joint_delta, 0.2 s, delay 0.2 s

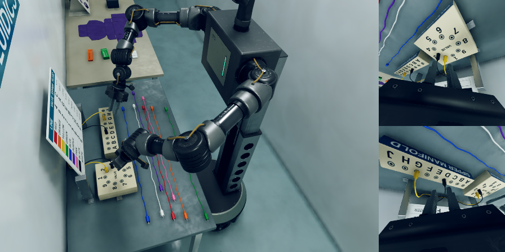R joints 84 31 -113 94 -37 -17 107, 604 -157 161, 37 30 -88, -64 77 -1, 23. L joints 83 35 -110 88 -37 -6 89, 613 188 162, 30 -37 -88, 78 62 1, 23. Torso joints 921. Base. Camera 596 909 1155, -26 -63 -73, -95 30 8

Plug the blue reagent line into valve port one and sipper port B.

R578427440400314710390499 L585423416408311628413500 B500500500
